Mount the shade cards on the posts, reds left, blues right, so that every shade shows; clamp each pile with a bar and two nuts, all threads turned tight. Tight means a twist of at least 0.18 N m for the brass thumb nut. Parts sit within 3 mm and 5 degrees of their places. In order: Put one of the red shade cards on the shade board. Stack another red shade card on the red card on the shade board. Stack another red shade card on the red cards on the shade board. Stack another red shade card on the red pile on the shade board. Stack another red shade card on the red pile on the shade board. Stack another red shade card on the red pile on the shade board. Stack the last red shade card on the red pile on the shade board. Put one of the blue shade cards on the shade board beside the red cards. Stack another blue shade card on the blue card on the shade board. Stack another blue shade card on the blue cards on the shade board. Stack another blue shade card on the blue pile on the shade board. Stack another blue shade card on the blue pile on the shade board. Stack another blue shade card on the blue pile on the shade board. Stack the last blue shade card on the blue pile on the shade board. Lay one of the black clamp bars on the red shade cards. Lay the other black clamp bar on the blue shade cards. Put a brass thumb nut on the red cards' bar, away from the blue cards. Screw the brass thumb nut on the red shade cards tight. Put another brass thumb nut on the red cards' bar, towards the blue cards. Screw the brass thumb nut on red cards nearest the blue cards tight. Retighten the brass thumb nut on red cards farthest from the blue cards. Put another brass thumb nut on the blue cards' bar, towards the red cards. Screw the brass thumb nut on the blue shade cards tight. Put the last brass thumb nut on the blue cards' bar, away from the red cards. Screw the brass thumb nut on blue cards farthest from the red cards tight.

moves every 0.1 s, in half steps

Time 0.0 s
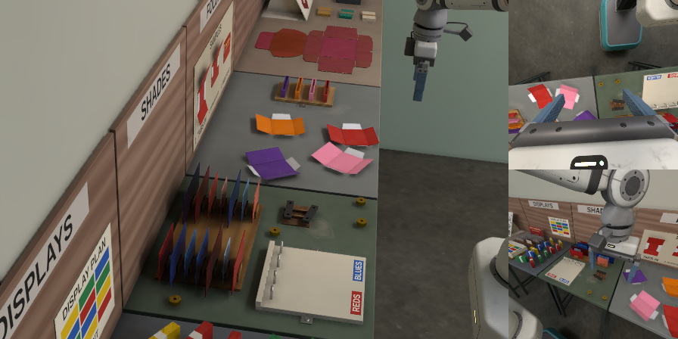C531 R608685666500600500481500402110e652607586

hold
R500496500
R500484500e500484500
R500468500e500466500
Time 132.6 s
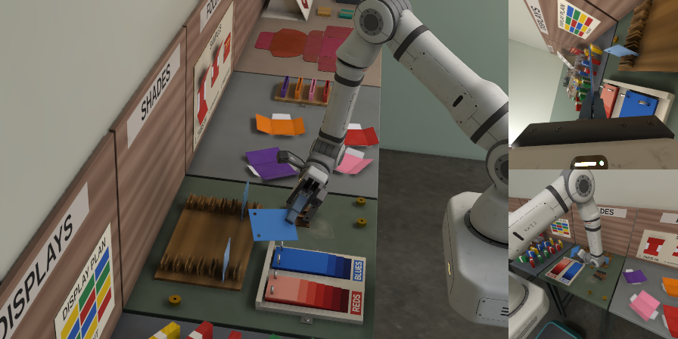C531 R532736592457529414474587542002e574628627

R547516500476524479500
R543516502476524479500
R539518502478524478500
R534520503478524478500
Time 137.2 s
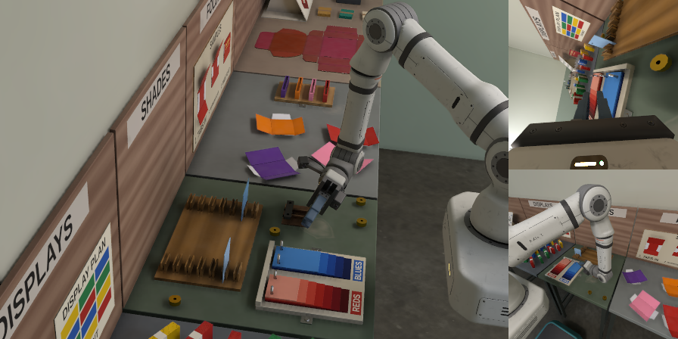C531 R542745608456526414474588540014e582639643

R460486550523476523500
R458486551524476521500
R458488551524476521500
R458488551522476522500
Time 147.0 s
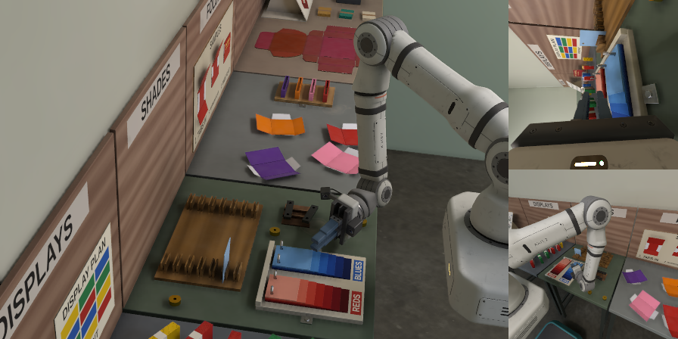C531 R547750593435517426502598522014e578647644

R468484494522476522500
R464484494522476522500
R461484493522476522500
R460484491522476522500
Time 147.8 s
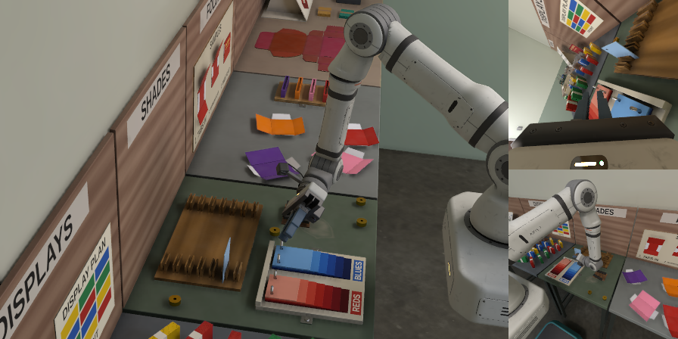C531 R528743589459528413457578546014e570636628

R453486491522476522500
R453486491525476522500
R454488493525476522500
R455490495522476522500
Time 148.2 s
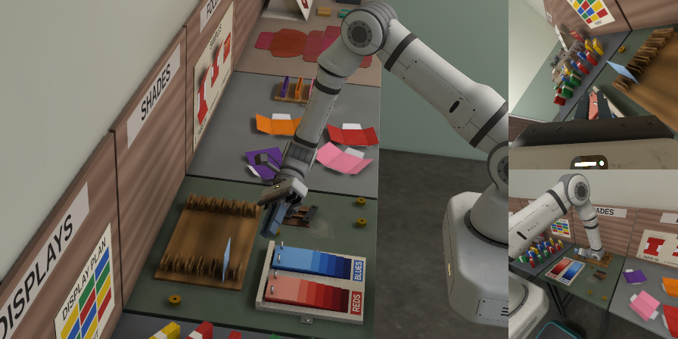C531 R519740587468537413440563549014e567632621

R455492495522478522500
R457492495522478522500
R459492494522476522500
R462494495522476522500
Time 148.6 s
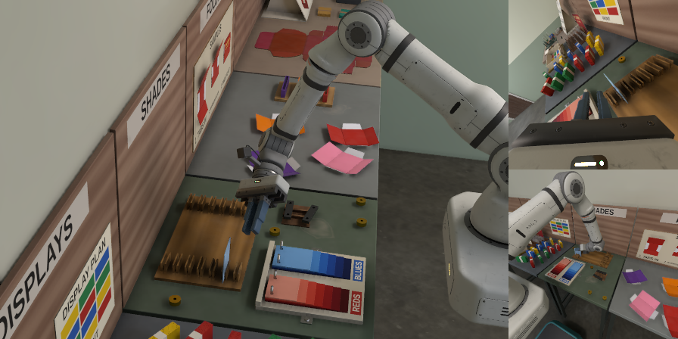C531 R509739586478548415421542544014e564630615

R463496497522476522500
R468498498522476522500
R471500499522476522500
R476502498522476522500
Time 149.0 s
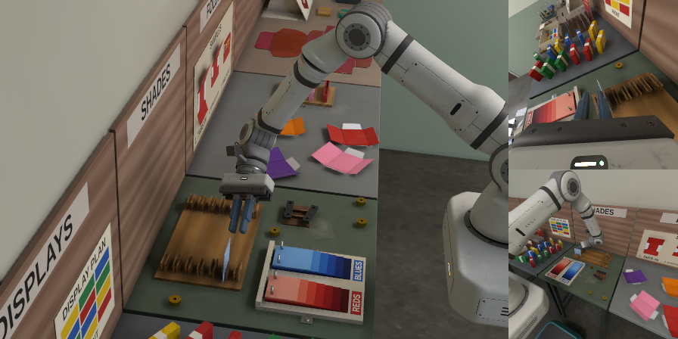C531 R503738586483557420410524536014e562629610

R480504498522476522500
R485508502522478522500
R489512502521478520500
R492522502518482515500
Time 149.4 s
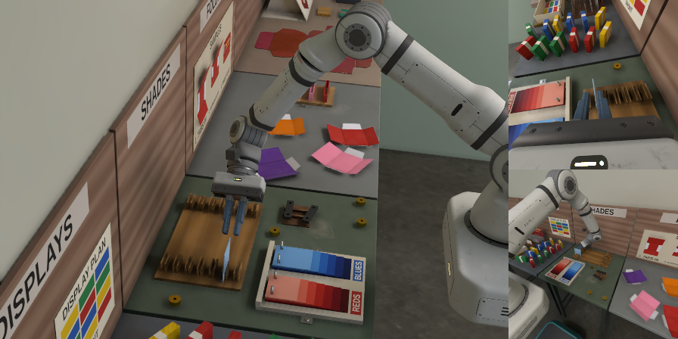C531 R499740586487568428402503520014e561628606

R496538500511488510500
R497544499506494506500
R500536500
R500520500
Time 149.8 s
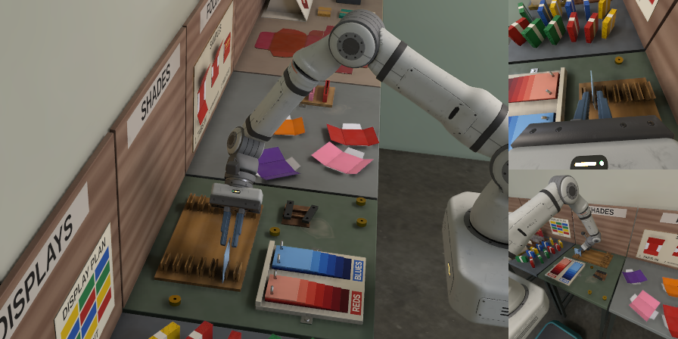C531 R499749586487571430401499517014e559633606

hold
R500502500
hold
hold
R503502501
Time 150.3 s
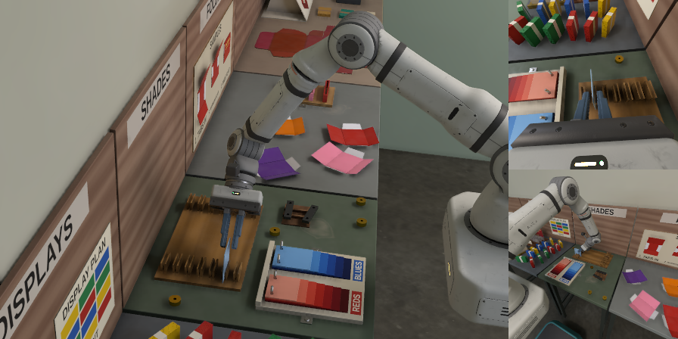C531 R499749586487571430401499517014e558633606

R505506501500500500486
R503506501
hold
hold
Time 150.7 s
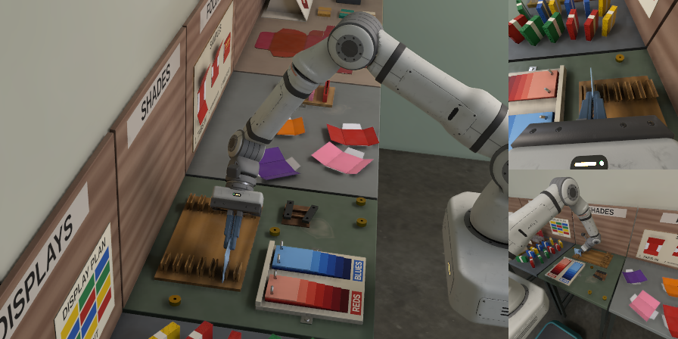C531 R499750586487571430401499517002e558634606

R502500499
hold
R502498499
R502484499
R502466499
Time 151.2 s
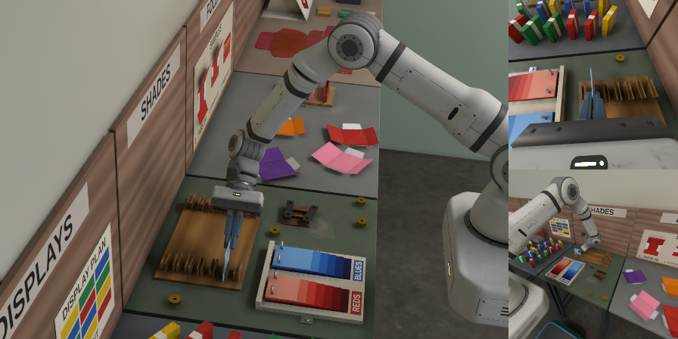C531 R499749586487571430401499517002e559633606

R503440501499502498500
R503426501495504496500
R505436501489510490500
R510460501485516486500
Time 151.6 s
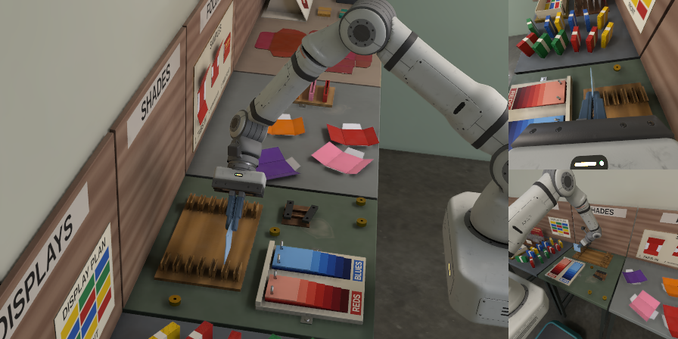C531 R500736586487569429402503520002e563625605

R514482501480522482500
R518492503477524481500
R521498504476526479500
R524500504476526479500
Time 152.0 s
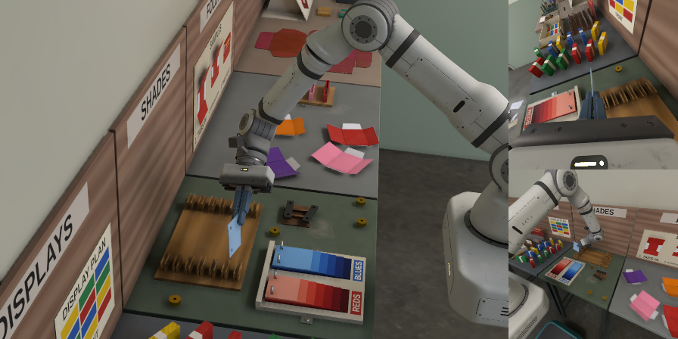C531 R504733586483559421409520535002e565625609

R528502504476526479500
R529502506476524479500
R530504508478524478500
R532506506479524480500
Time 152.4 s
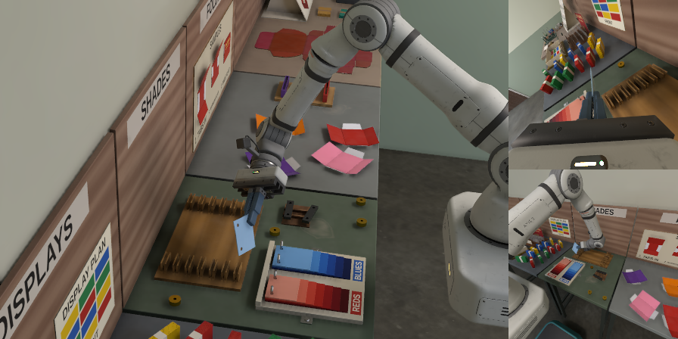C531 R510734588476548415421541546002e566627614

R533506508479526480500
R536508509476526479500
R537510511476524479500
R534510510476524479500
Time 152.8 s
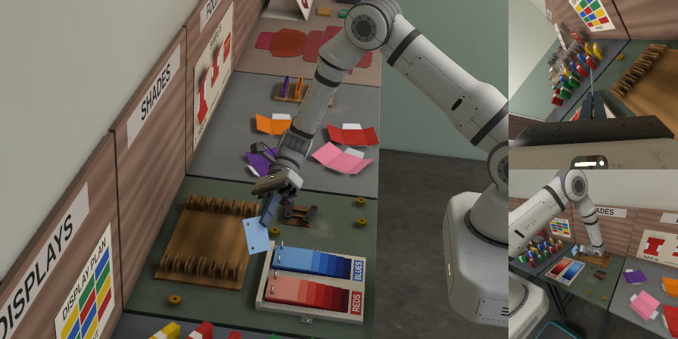C531 R517736590466537414438560550002e568629620

R534510510478526478500
R536512509479526480500
R536512509479524480500
R534514510476524479500
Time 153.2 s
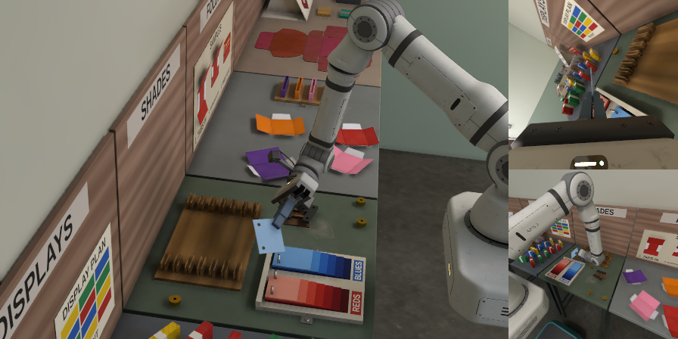C531 R524738592455529416457576549002e571632626

R532514511476526479500
R531514512476526479500
R530514510478524478500
R527514510478524478500
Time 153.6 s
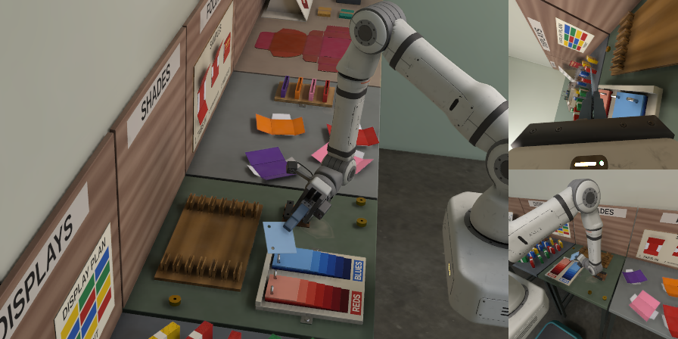C531 R531742594444523421479589540002e573636633

R524512509479524480500
R522514510477526481500
R520514509476526479500
R517514509478524478500
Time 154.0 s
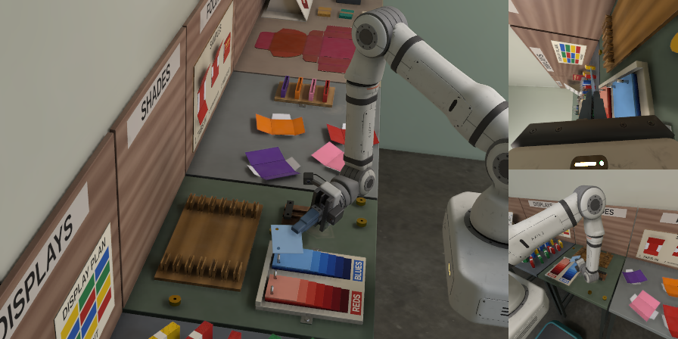C531 R536745596432519429499596526002e576641638

R513512506478524478500
R509512507479524480500
R506514506480522482500
R505516504484520484500
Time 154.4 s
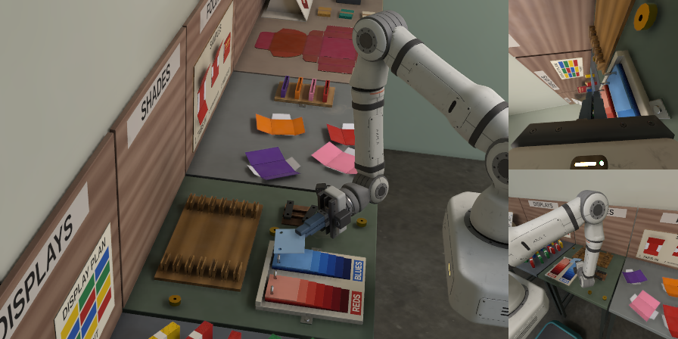C531 R538748598424519438517598509002e576644640

R504514502489512490500
R503512501495506496500
hold
hold
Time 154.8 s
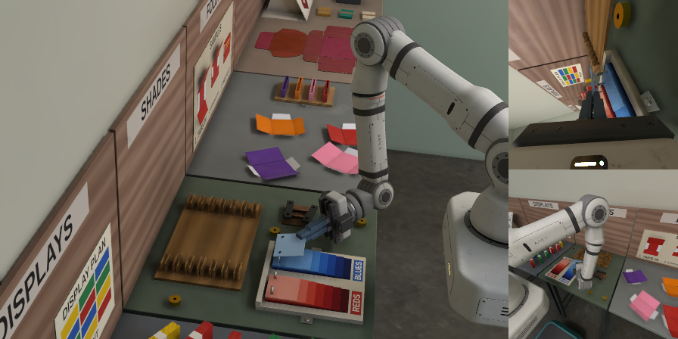C531 R538750598421519442522598503002e576647641

hold
R500502500500502500500
R500504500
R500508500
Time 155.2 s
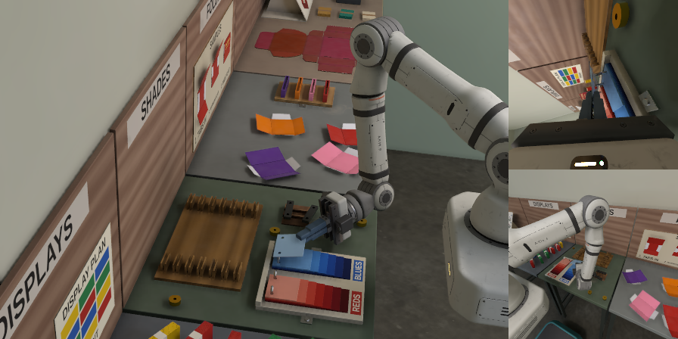C531 R538751598420519443522598503002e576647641

R500512500
R500516500
R500514500
R500508500
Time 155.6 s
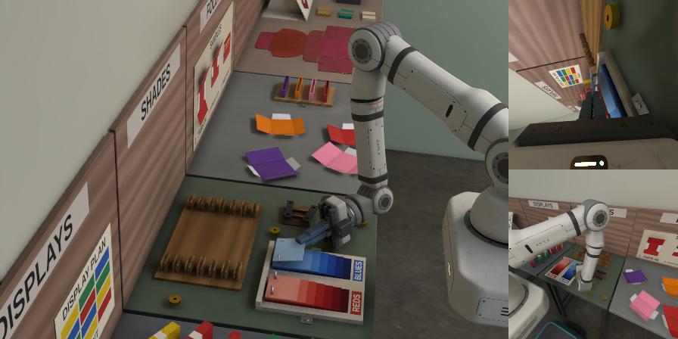C531 R538754598420519443522598503002e575650642

hold
hold
R502500499500500500511
hold
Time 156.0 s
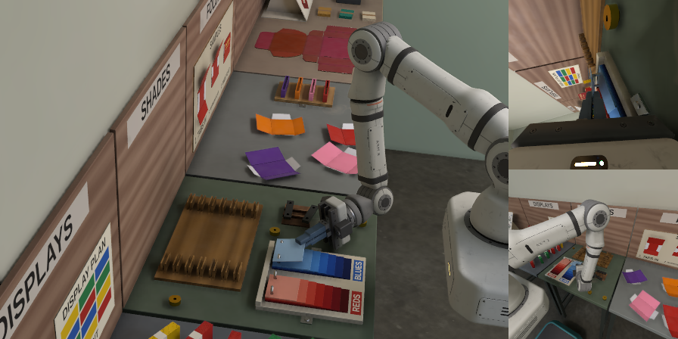C531 R538754598420519443522598503002e575651642

hold
hold
R501498502500500500507
R507500500
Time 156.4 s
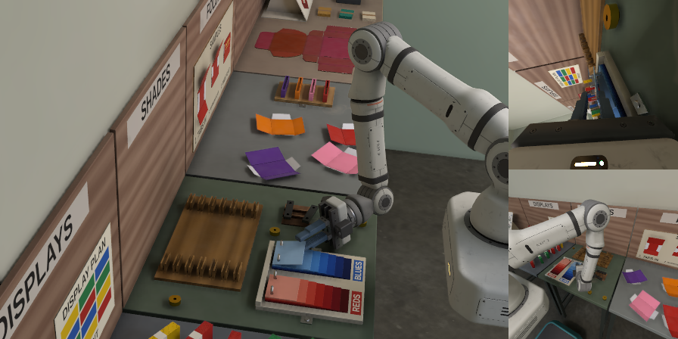C531 R538754598420519443522598503020e575651642

R515500498
R527500495
R536498494500500500511
R536498494505494501500
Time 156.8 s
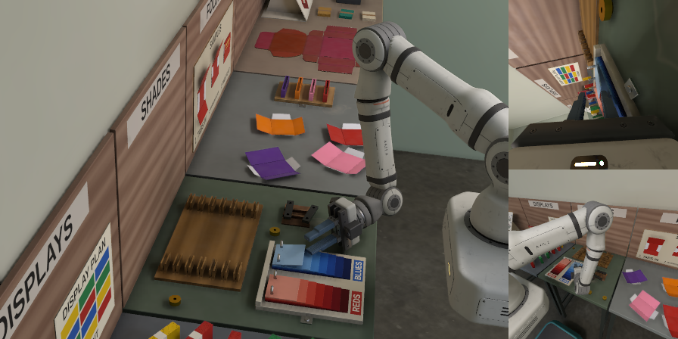C531 R545754597420520443522598503031e578651645

R528498500511488503500
R516496504518480503500
R508496509523474503500
R504496511525470503500
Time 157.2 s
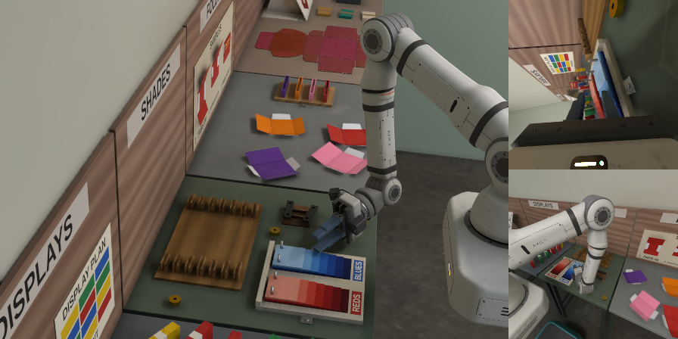C531 R548753598429527434517596520031e582646646

R504496514526470505500
R503496517526470505500
R502498520525470503500
R502498522525470503500
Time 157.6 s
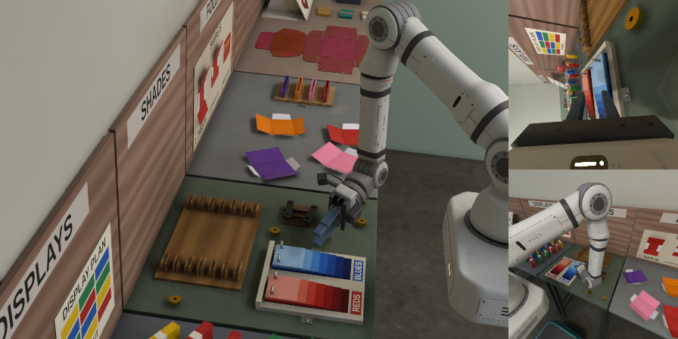C531 R549753602444538426508591541031e583638644

R501498525526472505500
R502498527526472505500
R503500528526470505500
R502500531526470505500
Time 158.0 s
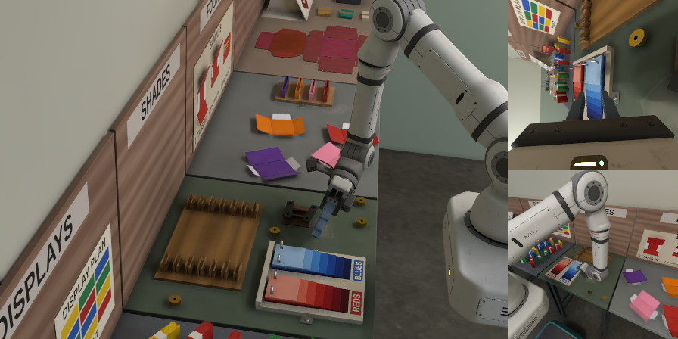C531 R549752608458551425493581558031e584632640

R501500532525470503500
R502502531527472502500
R501502532528472504500
R502502534526470505500
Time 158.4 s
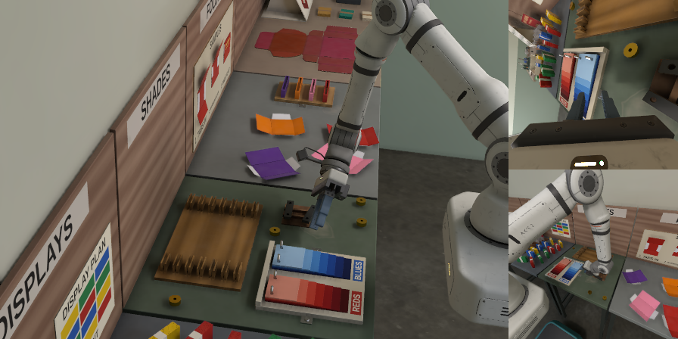C531 R549753615472565429477568570031e584627637

R500502535526470505500
R502504534525470503500
R502504534525472503500
R500504535526472505500
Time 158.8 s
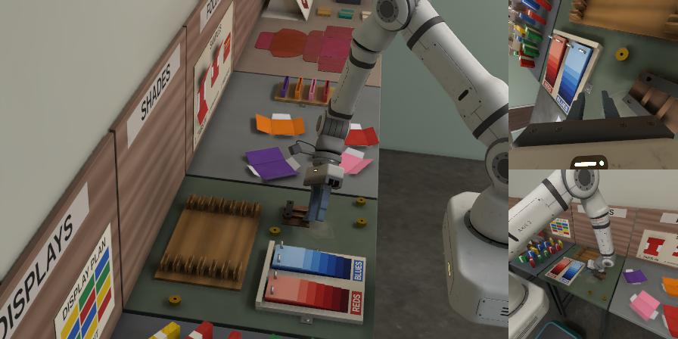C531 R549753622485577437460553575031e584623633

R500504535526470505500
R501504532526470505500
R499504533528470504500
R499504533528472504500
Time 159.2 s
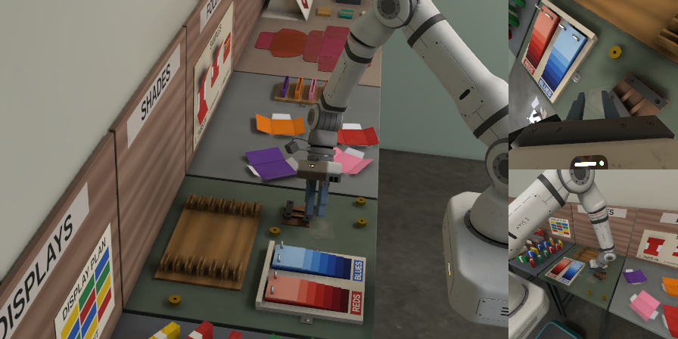C531 R549754630494587452442536573031e583620630

R500504531525472503500
R500506528525470503500
R500506528526470505500
R499506526526470505500
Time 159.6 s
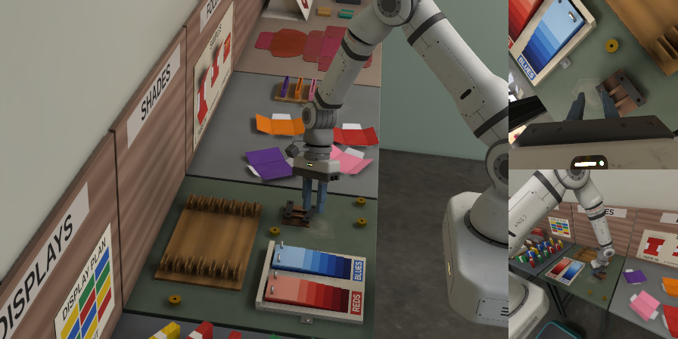C531 R549755635499594466428523565031e582618626

R500506523526472505500
R498506520528472504500
R499506517528472504500
R499508514525472503500
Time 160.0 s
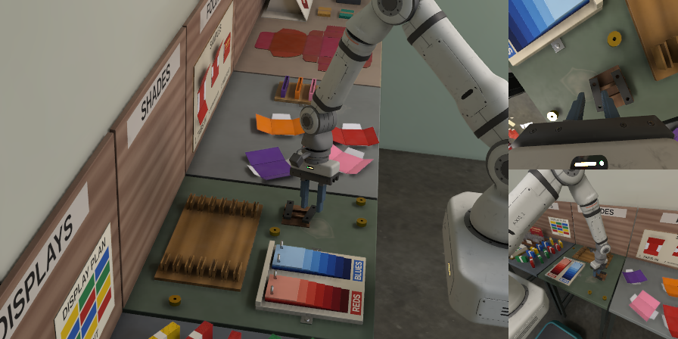C531 R549757640501599488414507550031e581616622

R501508513523474503500
R499504510518480503500
R499502505511486503500
R501500502505494501500
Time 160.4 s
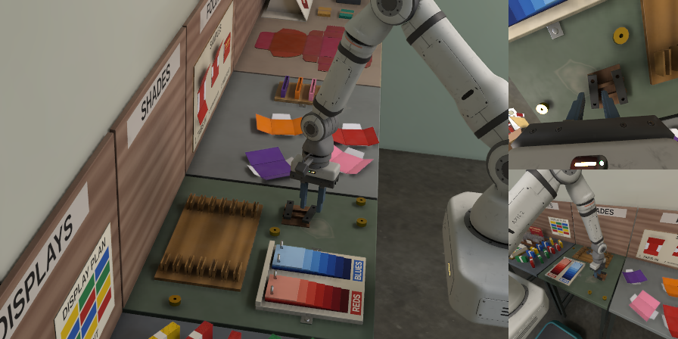C531 R549758642500600499408501539031e580615619

R500500500
hold
hold
R501510502
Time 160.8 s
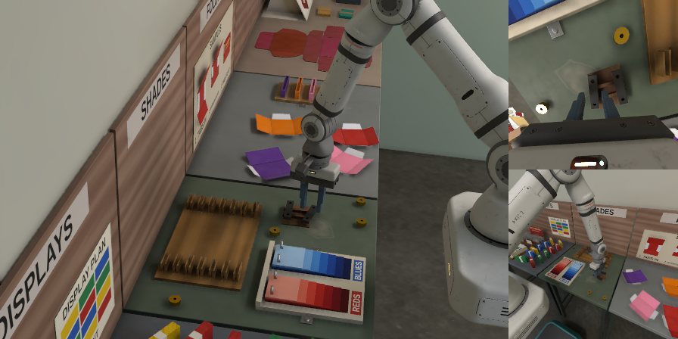C531 R549758642500600500408500538031e580615619

R501522502
R501526502
R500522500
R500512500
